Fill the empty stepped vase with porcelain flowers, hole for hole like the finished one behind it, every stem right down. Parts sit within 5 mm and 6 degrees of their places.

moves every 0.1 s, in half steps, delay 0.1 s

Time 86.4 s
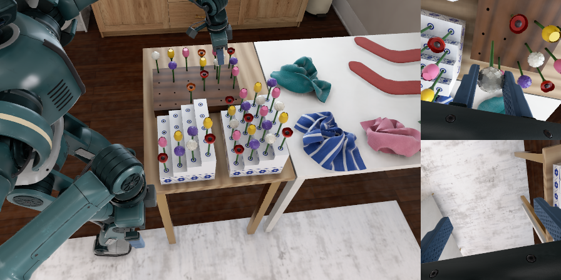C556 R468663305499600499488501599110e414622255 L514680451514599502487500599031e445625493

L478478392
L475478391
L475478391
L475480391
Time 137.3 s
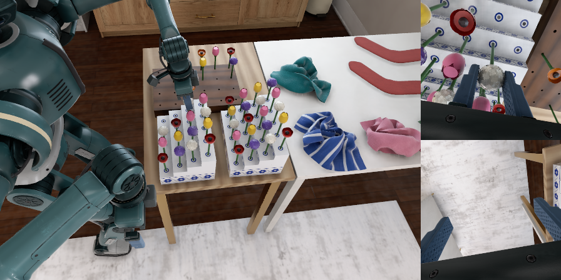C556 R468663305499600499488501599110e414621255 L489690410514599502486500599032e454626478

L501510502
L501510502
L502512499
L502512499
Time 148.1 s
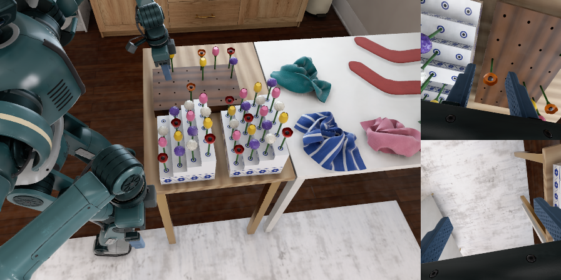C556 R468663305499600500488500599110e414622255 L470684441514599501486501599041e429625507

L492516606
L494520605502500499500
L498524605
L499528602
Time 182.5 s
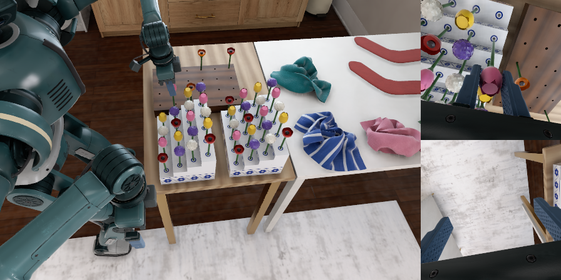C556 R468663305499600499488501599110e414621255 L476687421514599502486500599027e446624491

hold
hold
L500500500
L502504499
L501508497
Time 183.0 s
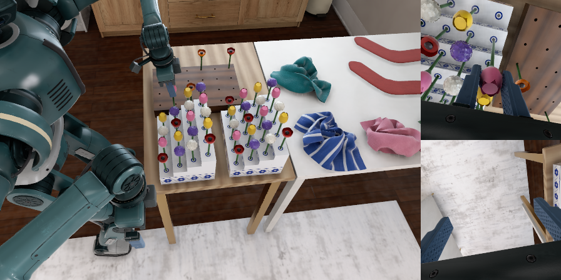C556 R468663305499600499488501599110e414621255 L476687421514599502486500599027e446625491

L501510497
L500510500
L500510500
L500512500
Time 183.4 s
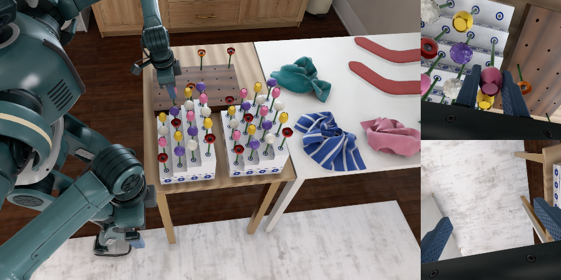C556 R468663305499600499488500599110e414621255 L476689421514599502487500599027e446626491

L500512500
L500512500
L501510502
L501510502
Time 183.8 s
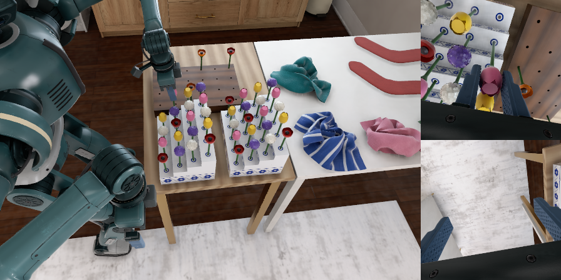C556 R468663305499600499488501599110e414621255 L476692421514599502487500599027e446627491

L501512502
L500512500
L500510500
L500510500
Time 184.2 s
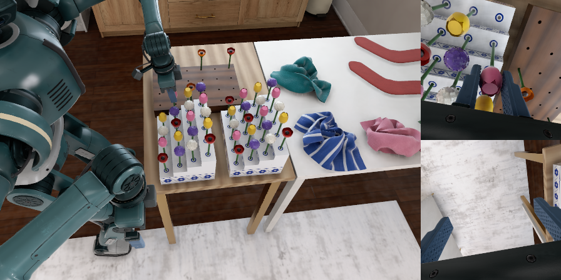C556 R468663305499600499488501599110e414621255 L476695421514599502487500599027e446628491

L501512502
L501512502
L501512502
L500512500
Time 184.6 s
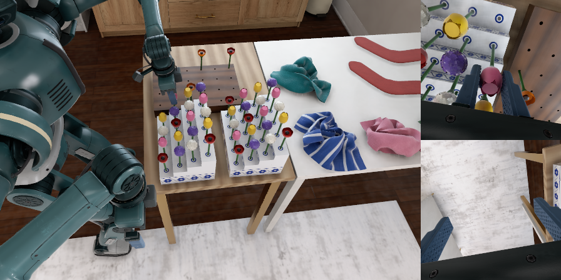C556 R468663305499600499488501599110e414621255 L476697421514599502487500599027e447630491

L500512500
L500508500500500500510
L501504502500500500507
hold
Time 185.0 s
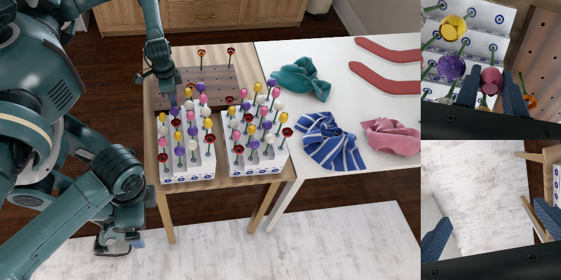C556 R468663305499600499488501599110e414621255 L476699421514599502487500599031e447631491

hold
hold
hold
L499470498
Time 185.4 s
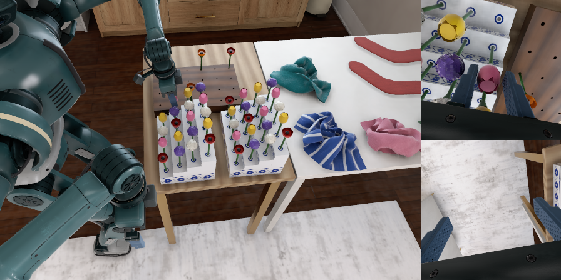C556 R468663305499600499488501599110e414621255 L476700421514599502487500599034e447631491

L501438502500500500510
L506418512500496500500
L513416525500492500500
L527432551500492500500e468466530
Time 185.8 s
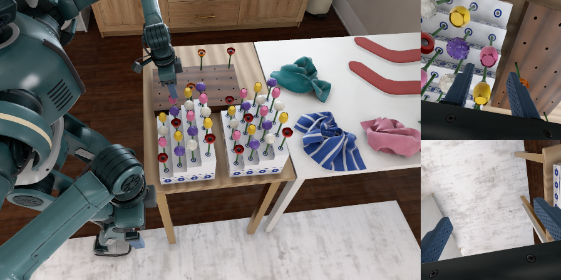C556 R468663305499600499488500599110e414621255 L477686423514599502485501599045e445626492

L539456574500492500500
L547478590500492500500
L549496594500492500500
L550508591500492500500
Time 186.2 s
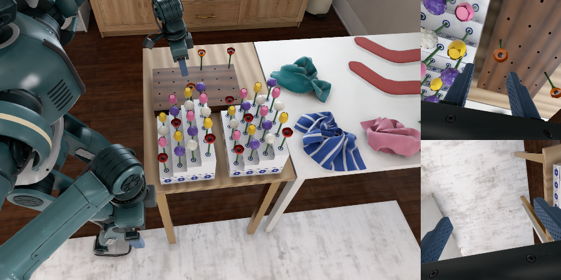C556 R468663305499600499488500599110e414621255 L485678439514599502478501598044e437622500

L552512590502492499500
L555514589502492499500
L559514587500494500500
L560516584500494500500e502502499
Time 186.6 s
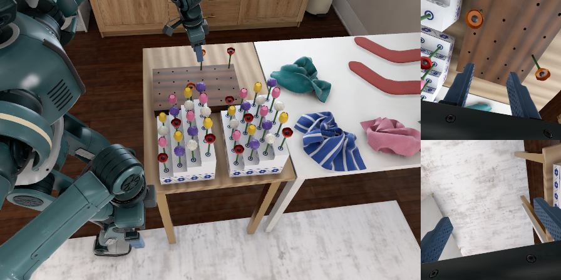C556 R468663305499600499488500599110e414621255 L497680459513599503473501596044e432625505

L561518583502492499500e510502493
L567518580502492499500
L568522578500494500500
L569526577500494500500
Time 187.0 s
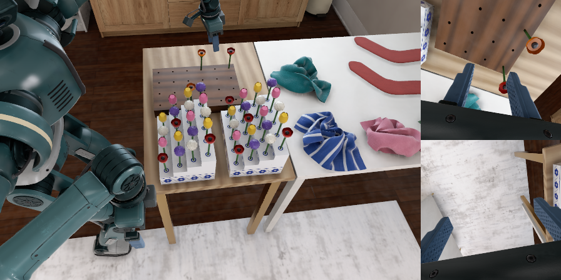C556 R468663305499600499488501599110e414622255 L511684477513599504468500595044e433626504

L567530571501494497500
L559536562501494497500
L548538549502494499500
L531536529502494499500
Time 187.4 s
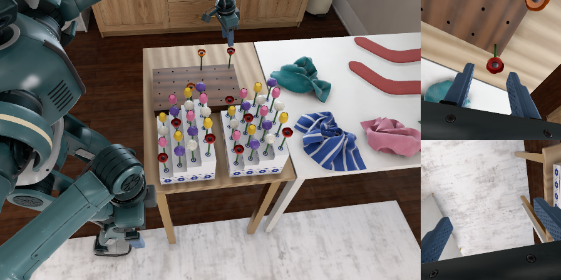C556 R468663305499600499488501599110e414622255 L524691493513599504464501593044e441631497

L514530510500496500500
L505516502
hold
hold
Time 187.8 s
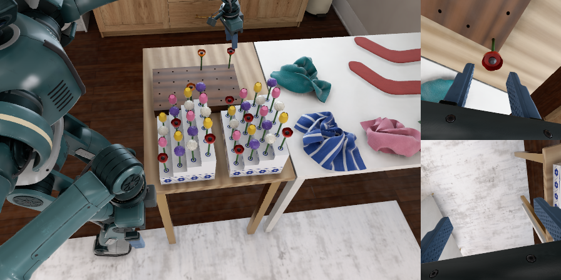C556 R468663305499600499488501599110e414622255 L527696495512599505462500592044e445635493

hold
L498526501
L497552499
L497558499500498500500
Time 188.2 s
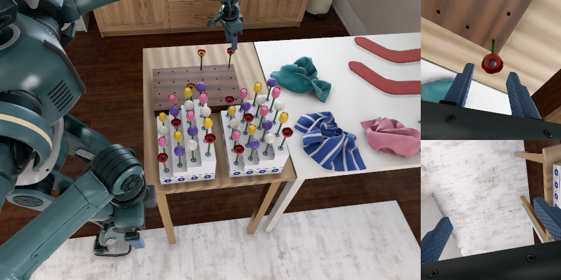C556 R468663305499600499488500599110e414622255 L527700495512599505461500592044e445635493

L500546500
L500524500
hold
hold
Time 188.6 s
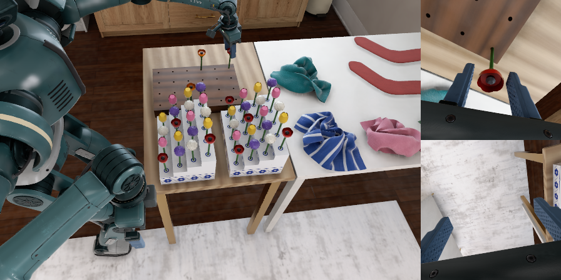C556 R468663305499600499488501599110e414622255 L527708495513599505461500592044e446640492

L500500500500500500480
hold
L502500499
hold
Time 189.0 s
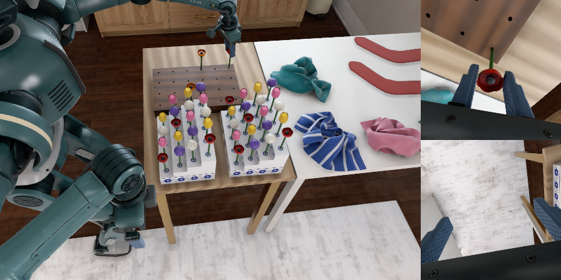C556 R468663305499600499488501599110e414622255 L527708495513599505461500592033e446640492

hold
hold
L500484500500500500490
L500468500
L500460500
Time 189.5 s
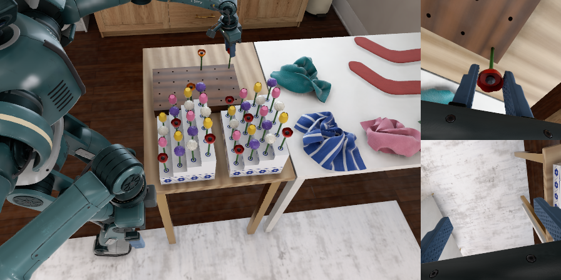C556 R468663305499600499488501599110e414622255 L527707495512599505461500592032e446640492

L498460501
L500458500499500498500
L497462499
L491462491500504500500
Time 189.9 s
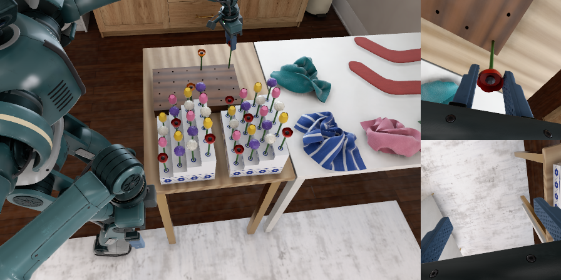C556 R468663305499600499488501599110e414622255 L527698495513599505461501592032e445635493

L478464480501508502500
L455468461500508500500
L431472441500508500500
L420474433500508500500
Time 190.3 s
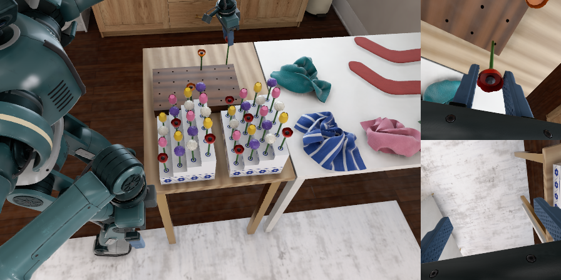C556 R468663305499600499488500599110e414622255 L522690490513599505465500594032e440631499

L419478427498506501500e455478535
L419482427499504503500
L416484426499504503500
L416486426500506500500
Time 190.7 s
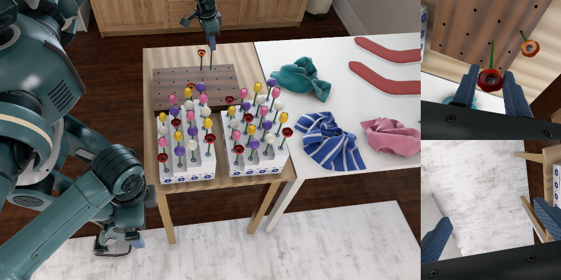C556 R468663305499600499488500599110e414622255 L505685475514599504469500595032e430627507

L420488424500506500500
L422488424499506503500
L422490419499506503500
L425494417498508501500
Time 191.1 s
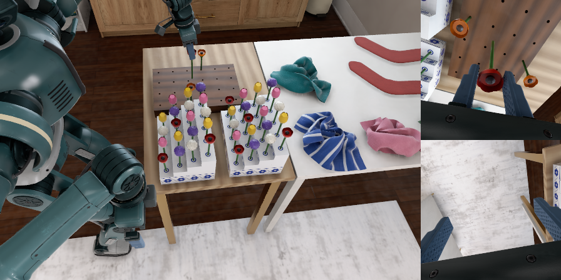C556 R468663305499600499488501599110e414622255 L487682459514599504473500596032e426626509

L431500414500508500500
L437506409500508500500e541488470
L446514406498510501500e551488460
L460526406499510503500
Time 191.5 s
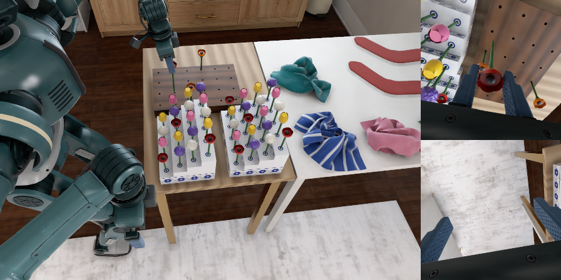C556 R468663305499600499488501599110e414621255 L472682440515599503479500598032e431624506

L472534411499508503500
L483536432498506501500
L489534456497504499500
L494534480
